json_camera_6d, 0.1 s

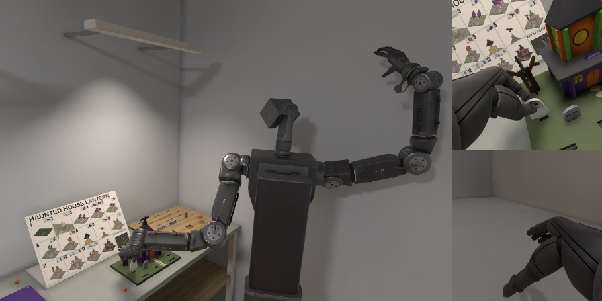R 629 -351 1132, -16 -16 97, -40 -89 -21, 81, tips 13 -10 103, 18 89 104, 3 90 105, -11 90 102, -24 88 86. L -404 475 1219, 4 88 47, 86 22 -47, 0, tips 13 -33 105, 14 -45 106, 6 -37 56, -9 -34 50, -18 -34 46. Base. Camera 818, 6 -98 -21
{"right": {"position": [0.629, -0.351, 1.132], "rotation": [-0.901, 0.426, -0.082, -0.402, -0.891, -0.213], "gripper": 0.081, "thumb": [0.013, -0.010, 0.103], "index": [0.018, 0.089, 0.104], "middle": [0.003, 0.090, 0.105], "ring": [-0.011, 0.090, 0.102], "little": [-0.024, 0.088, 0.086]}, "left": {"position": [-0.404, 0.475, 1.219], "rotation": [0.516, -0.419, 0.747, 0.856, 0.216, -0.470], "gripper": 0.000, "thumb": [0.013, -0.033, 0.105], "index": [0.014, -0.045, 0.106], "middle": [0.006, -0.037, 0.056], "ring": [-0.009, -0.034, 0.050], "little": [-0.018, -0.034, 0.046]}, "base": [0.000, 0.000, 0.000]}

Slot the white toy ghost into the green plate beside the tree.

{"right": {"position": [0.629, -0.350, 1.132], "rotation": [-0.901, 0.426, -0.083, -0.402, -0.891, -0.211], "gripper": 0.081, "thumb": [0.013, -0.010, 0.103], "index": [0.018, 0.089, 0.104], "middle": [0.003, 0.090, 0.105], "ring": [-0.011, 0.090, 0.102], "little": [-0.024, 0.088, 0.086]}, "left": {"position": [-0.404, 0.481, 1.220], "rotation": [0.503, -0.426, 0.752, 0.864, 0.222, -0.452], "gripper": 0.000, "thumb": [0.014, -0.040, 0.102], "index": [0.015, -0.038, 0.104], "middle": [0.006, -0.037, 0.055], "ring": [-0.009, -0.035, 0.050], "little": [-0.018, -0.034, 0.046]}, "base": [0.000, 0.000, 0.000]}
